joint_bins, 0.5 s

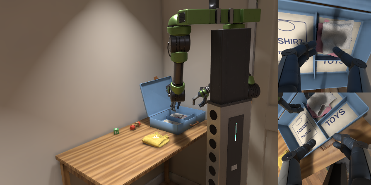R joints 10 -34 127 59 -71 76, 360 -142 188, 47 18 -86, -18 -94 -29, 42, tips 0 -30 146, 12 29 147, -12 29 147. L joints -26 13 79 32 -55 125, 555 -65 113, 15 -6 -99, 34 -93 11, 39, tips 0 29 146, 12 -28 147, -12 -28 147. Torso joints 769. Base. Camera -1178 1095 782, 88 -41 -24, -43 -90 -5

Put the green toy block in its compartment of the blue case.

128 128 128 128 128 128 85 128 128 128 128 128 128 128 128 128 137 93 180 146 132 111 79 128 128 128 128 128 128 128 128 128 128 128 128 128
